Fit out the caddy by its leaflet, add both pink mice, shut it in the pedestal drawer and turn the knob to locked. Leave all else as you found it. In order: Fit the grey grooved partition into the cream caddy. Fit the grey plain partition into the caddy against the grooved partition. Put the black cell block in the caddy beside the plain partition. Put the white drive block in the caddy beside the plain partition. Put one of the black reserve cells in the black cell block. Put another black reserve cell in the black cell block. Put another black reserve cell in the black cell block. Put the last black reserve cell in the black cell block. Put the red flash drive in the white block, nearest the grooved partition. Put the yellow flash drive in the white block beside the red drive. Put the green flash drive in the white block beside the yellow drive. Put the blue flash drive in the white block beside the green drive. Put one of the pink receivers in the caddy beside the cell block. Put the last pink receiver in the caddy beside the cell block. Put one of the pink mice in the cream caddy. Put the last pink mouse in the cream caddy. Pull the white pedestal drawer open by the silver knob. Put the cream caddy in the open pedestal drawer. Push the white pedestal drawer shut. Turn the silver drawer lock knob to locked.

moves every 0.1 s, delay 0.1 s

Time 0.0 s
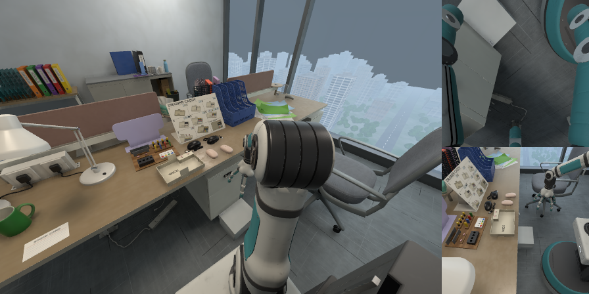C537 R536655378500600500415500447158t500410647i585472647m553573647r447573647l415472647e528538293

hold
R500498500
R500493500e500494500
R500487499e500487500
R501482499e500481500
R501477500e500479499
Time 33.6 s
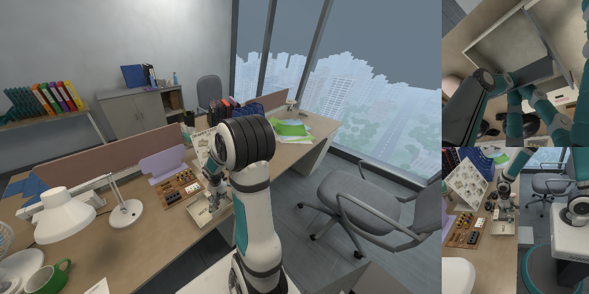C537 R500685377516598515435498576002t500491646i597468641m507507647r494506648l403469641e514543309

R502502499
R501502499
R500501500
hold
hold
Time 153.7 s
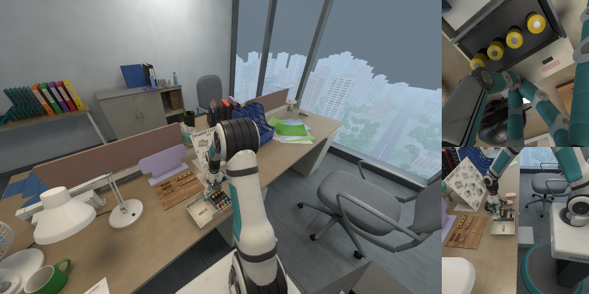C537 R493689395501600500433501574007t500489646i602467638m507509647r494509647l399467638e512554327

hold
hold
hold
Rt500498500m501501500r499501500
hold
Rt500498500
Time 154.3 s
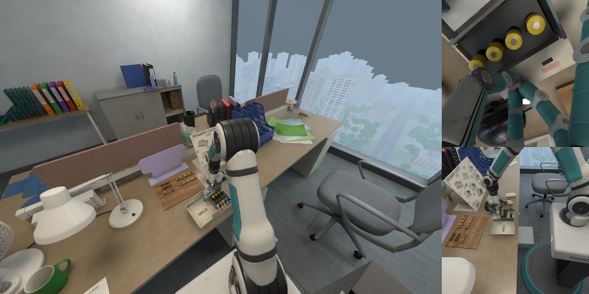C537 R493690395501600500433501574007t500489646i602467638m507509647r493509647l399467638e512554327

Rt500498500m501501500r499501500
hold
Rt500498500m500501500
Rt500498500m500501500r499501500
Rm500501500
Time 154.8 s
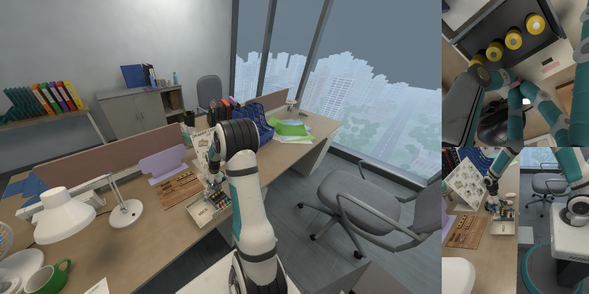C537 R493690395501600500433501574013t500484646i602467638m508511647r492511647l399467638e512554327

Rt500498500
Rt500498500m501501500r500501500
Rt500498500r500501500
hold
R501498500t500501500i508497493m501502500r498502499l491497493
R501489500t500500501m501503499r498503499
R499478499t500499500m501502500l492497494
R490470498t500499500l495498496
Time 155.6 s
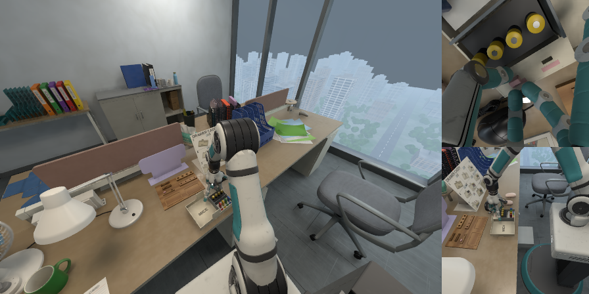C537 R493688395501600500433501574017t500483647i605465636m510513647r491513646l393465634e512553326

R477469498500501500500i504499497
R464480497500502500500
R455493496i504499497
R450499497500502501500i504499496
R450499496500503501500
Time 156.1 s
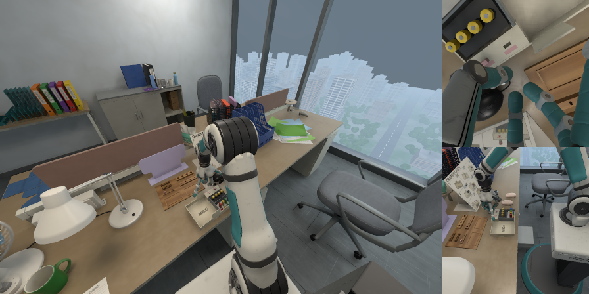C537 R475676394502600500435501576020t500482647i610464632m510514647r490515646l388463629e505551321

R451499496i504499497
R451499496500502501500i503499498
R451499496500502501500i503499497
R451499497500502501500
R451500497500502501500
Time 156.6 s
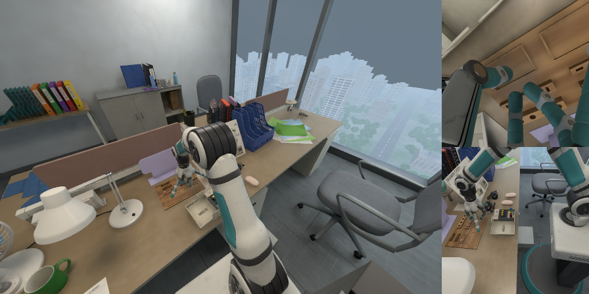C537 R450676392501600500438501578020t500482647i612463630m510514647r490515646l388463629e496556322

R451500496500503501500
R451499496i502499498
R453501497500502501500
R462513497
R473524498501501501500i501500499
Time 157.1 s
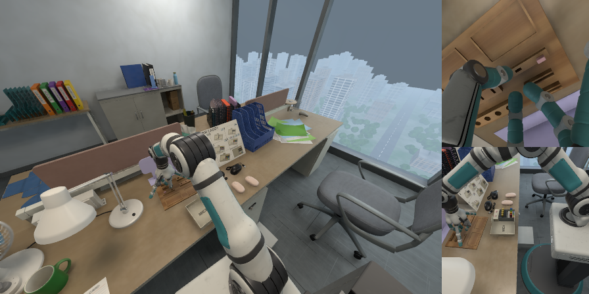C537 R422677390501600500442501581020t500482647i612463630m510514647r490515646l388463629e483565324

R487525499
R497520499
R502511500500500501500
Ri502499498
hold
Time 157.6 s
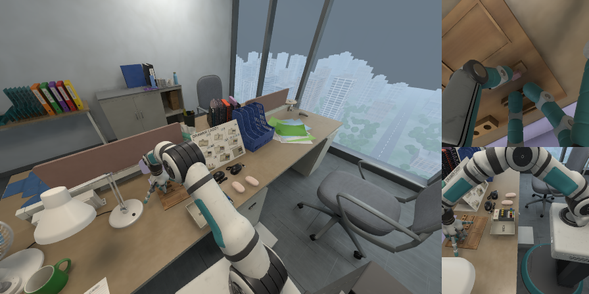C537 R415688389501600500442500582020t500482647i611464631m510514647r490515646l388463629e476573327

hold
R501504500i501500499
R500509500
R500512500
R501510500
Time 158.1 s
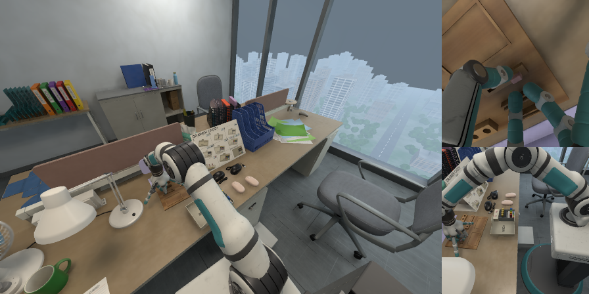C537 R415690390500600500442500582020t500482647i612463630m510514647r490515646l388463629e476574328

R501506499
hold
hold
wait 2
Rt500502500m499498500r500499501
Rt500505500m497496500r502497501
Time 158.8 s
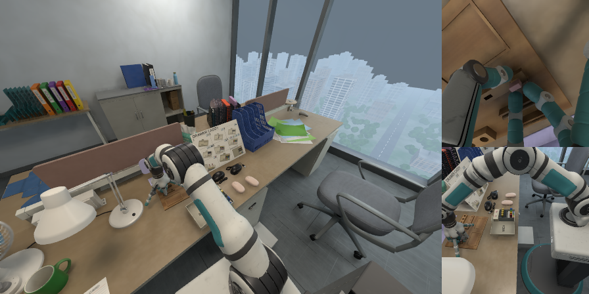C537 R415694389500600500442500582020t500482647i611464631m510514647r490515646l388463629e475575328

Rt500505500m497495500r503496500
Rt500505500m497495500r504495500
Rt500505499m499499499r504495499
R502499500t500505500r503495500
Rt500505500r504495500
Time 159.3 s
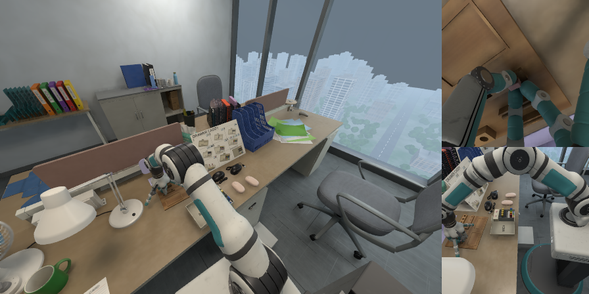C537 R414693390500600500442500582009t500489647i611464631m508511647r493510647l388463629e475575328

Rt500502499i501500499m498497499r502497498
Rt500502497i499500501m497496498r502497497l502501502
Ri498501502l504502504
Ri497501502l505502504
Ri497501502
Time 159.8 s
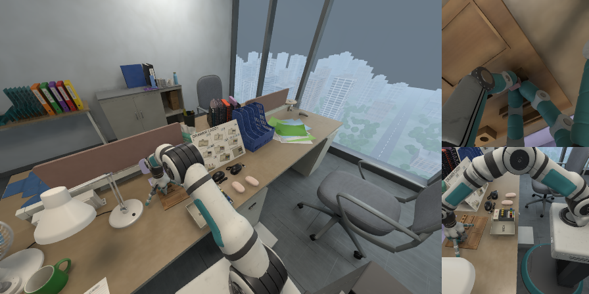C537 R415693390500600500442500582007t500489646i610464632m507510646r494509647l390464632e475575328

Rl503501502
R501497499i495501504l505502504
R501487499
R501474500
R501463500
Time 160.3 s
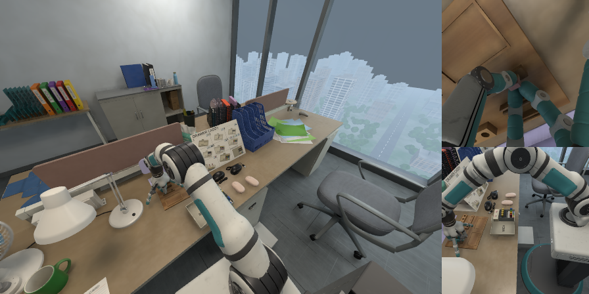C537 R415688389500600500442500582007t500489646i603466637m507510646r494509647l397467637e476573327

R505459500i500501500l501500501
R520465499
R537475499500499500500
R548486498500498500500t500503499i499500500m498497499l499500499
R553495498499498500500
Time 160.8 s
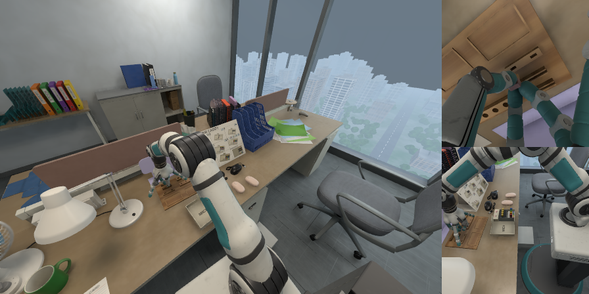C537 R428673389500600501441499581007t500489646i602467638m507509646r493509647l398467638e487560322

R555499498499498500500
R556499497500498499500l501500500
R556499497500498499500
R555499498500498500500
R555499498500498500500
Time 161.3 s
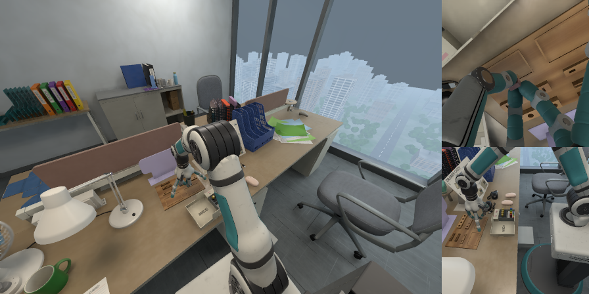C537 R455673388500600500438500579007t500489647i601467638m507509647r493509647l398467638e499552318

R555500497500498499500
R554503497500498499500
R549508498
R532518499500499499500
R514527499
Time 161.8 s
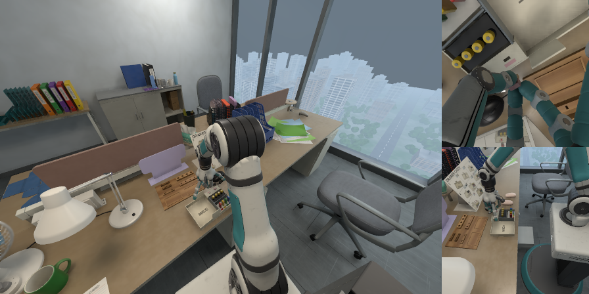C537 R483675387499600500436500577007t500489647i601467638m507509647r493509647l399467638e511547315

R504528499
R501522500
R501511499
Rm497497498r501498499
R500499499
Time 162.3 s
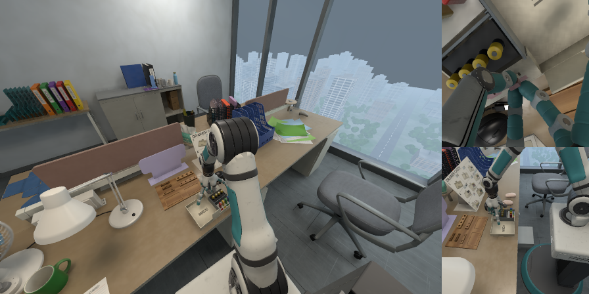C537 R485687387500600500435500576007t500489647i601467638m507509647r493509647l399467638e509550321

hold
hold
R501499500
hold
R500499500500498500500
R500499500500496501500
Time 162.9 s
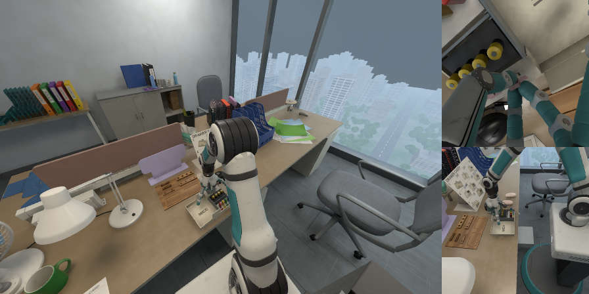C537 R485687387500600500435500576007t500489647i601467638m507509647r493508647l399467638e509550321

R500500500500496501500
R500500500501497500500
R500500500501497500500
hold
R501499499500499500500m498496498r502499499
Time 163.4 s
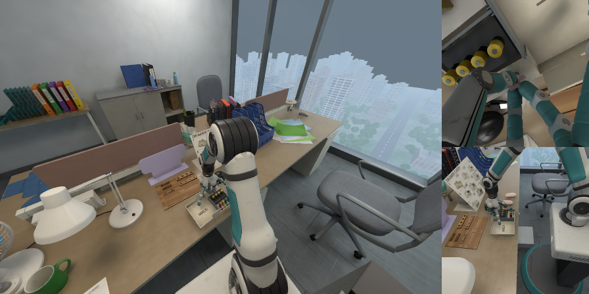C537 R484687388500600501430499571007t500489647i601467638m507509647r493508647l399467638e509551321

hold
hold
hold
R501500499
R501501499500499500500
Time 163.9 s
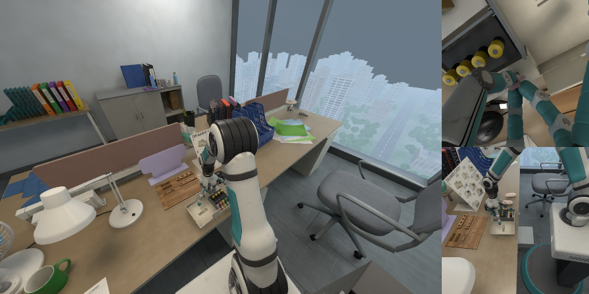C537 R484687387500600501430499571007t500489647i601467638m507509647r493509647l399467638e509550321

hold
R500501500
R500501500
R501502499
R501502499
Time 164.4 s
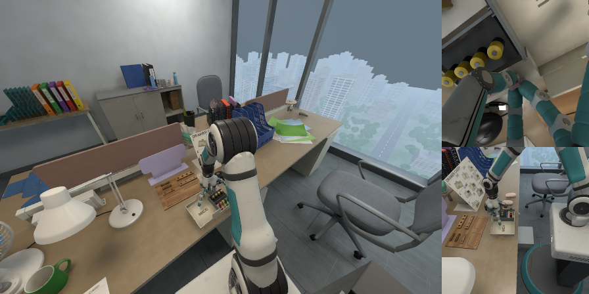C537 R484688387500600501429500570007t500489647i601467638m507509647r493509647l399467638e509551322

R501503500
R501503500
R501502499
R501501499
hold
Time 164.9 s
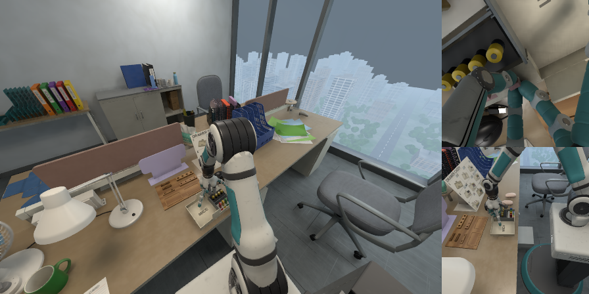C537 R484690387500600501429499570007t500489647i601467638m507509647r493509647l399467638e509552323

hold
hold
Rt500498500i497501502m501501500r499501500
hold
hold
Rt500498500i497501502m501501500r499501500
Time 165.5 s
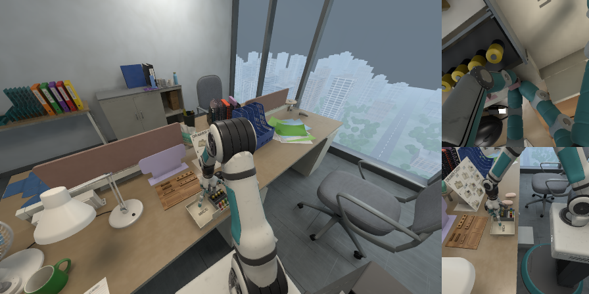C537 R484690387500600501429500570009t500487647i599468639m508510647r492509647l399467638e509552323

Ri497501502
Rt500498500
Rt500498500i497501502m500501500r500501500
Ri497501502m500501500r500501500
Rt500498500
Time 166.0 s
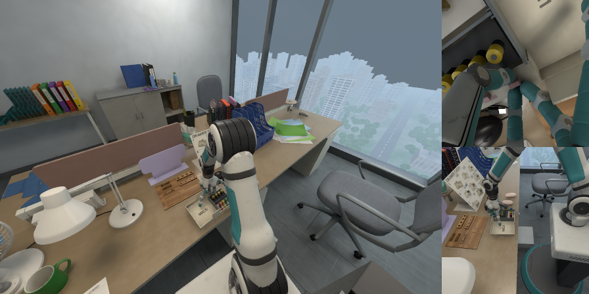C537 R484690387500600501429500570013t500484647i596469642m508511647r492510647l399467638e509552323

Ri497501502m500501500r499501500
Rt500498500i497501502
Rm501501500
Ri497501502r499501500
R500498500i490503504m502503500r498503500
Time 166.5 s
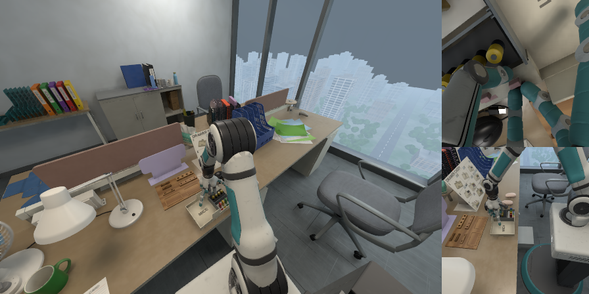C537 R484690387500600501429500570016t500482647i592470644m509512647r491512647l399467638e509552323

R500492500i491503504
R501485499
R501478499i494502502
R501473499
R501476500i496501501
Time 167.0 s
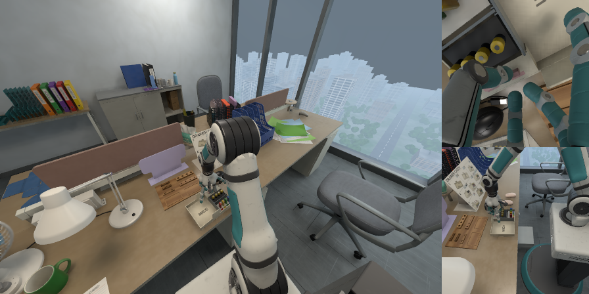C537 R484683387500600501429499570020t500482647i581474649m510515647r489514647l399467638e510549319

R501482500i496501500
R501490500
Ri496501500
Ri495502501
Ri495502501
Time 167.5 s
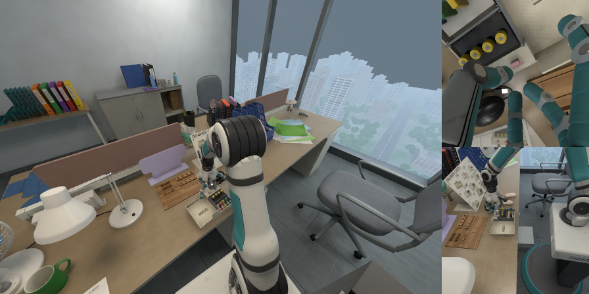C537 R484676387500600501429499570020t500482647i575475649m511515647r489514647l399467638e512547315

Rt500491500i502500498m503505500r497505500l506502504
Rt500492499i487504502l511504506
Rt500492499i487504502m503504500r497505500l512504507
Rt500490499i487504502m504504499r497505499l512504506
Rt500488500i487504501m504504499r497504499l513504505
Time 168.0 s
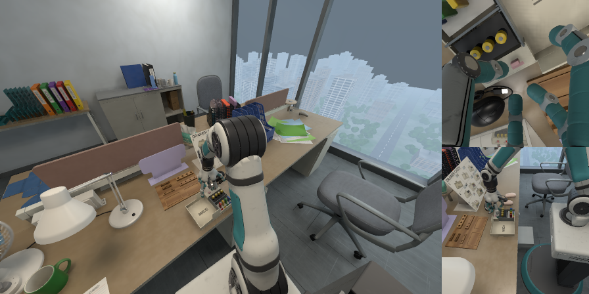C537 R484676387500600501429500570033t500473646i563479651m513519647r486519647l409470644e512547315

Rt500486501i487504500m503504499r497504499l513504505
Rt500488501i487504500m504506500r496505500l513504504
Ri487504499m504506500r496506500l513504504
Ri487504498m505507501r495506501l513504503
Ri487504498m505507501r495507501l513504502
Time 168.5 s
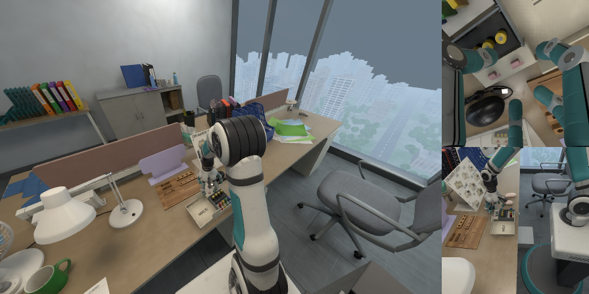C537 R484676387500600501429500570056t500456647i545485651m519526646r481526646l428476651e512547315

Ri487504497m505508501r495507501l513504502
Ri488504497m505507501r495507501l513504501
Ri488504496m505507500r495507500l513504501
R502499500500501500500i488504496m505507500r495507500l513504500
R512499504500507500500i488504495m505506500r495507500l513504499
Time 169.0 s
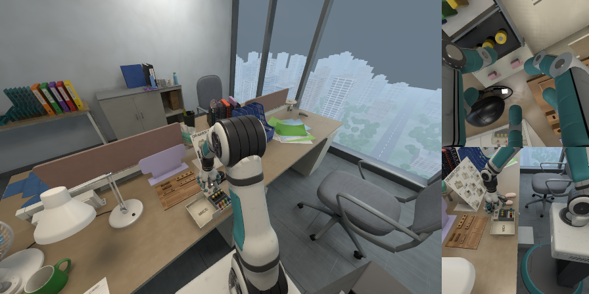C537 R484676387500600501429500571073t500455647i527491647m526536647r474536647l447482653e512547315

R524500508500514500500i489504495m503504500l513504499
R537500514500522500500i489504494l513504498
R546499518500528500500i489504494l513504498
R550499519500531500500i490503493l513504497
R550499518500531500500i490503493l512504496
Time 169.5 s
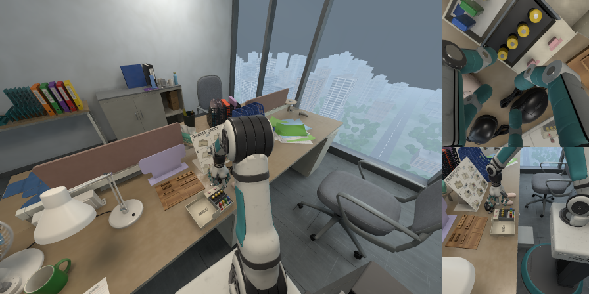C537 R505676396500600500466500594082t500455647i508497638m530541647r470541647l468489650e518548319

R550499519500531500500i490503492l512504496
R550500519500531500500i491503492l512504495
R550500519500530499500i491503492l512504495
R550499519500530499500i492503491l511504494
R550499519501531500500i492503491l511504494
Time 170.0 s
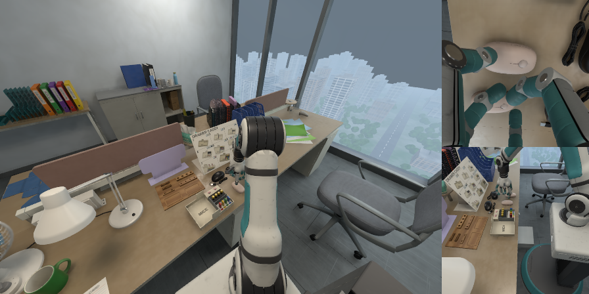C537 R529676405500600500519500598082t500455647i496501627m530541647r470541647l484494644e526551324

R549500518501530500500i493502491l511504493
R546507517500528499500i493502490l510503493
R540516515500525499500i493502490l510503492
R524523509500515499500i494502490l510503492
R509523502501505499500i494502490l509503492
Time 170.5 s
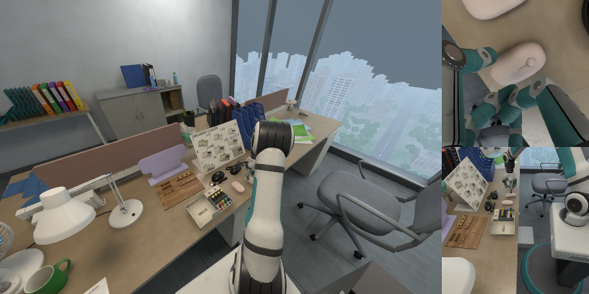C537 R553682415500600499565501576082t500455647i486505613m530541647r470541647l499499634e537558333

R501514499i495502490l509503491
R499503499501500500500i496501490l508503491
Ri498501492l508503491
Ri499500494l508502490
Ri500500496l507502490
